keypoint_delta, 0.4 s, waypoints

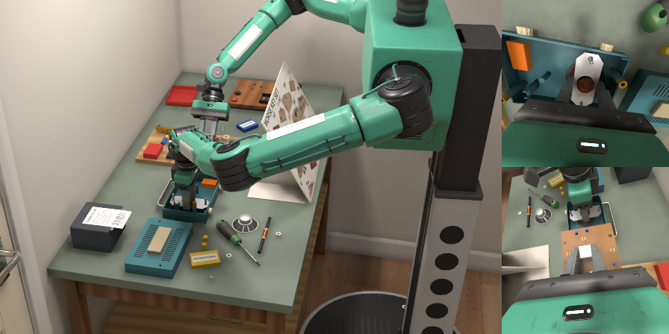R -137 1114 1824, -14 71 -69, -98 0 21, 23. L -180 1213 1655, 0 100 0, -21 0 -98, 45. Base. Camera 1245, 0 55 83, 100 0 0

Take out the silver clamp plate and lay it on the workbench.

R500500500478500505522500495 L501457500502500508497500489 B500500500
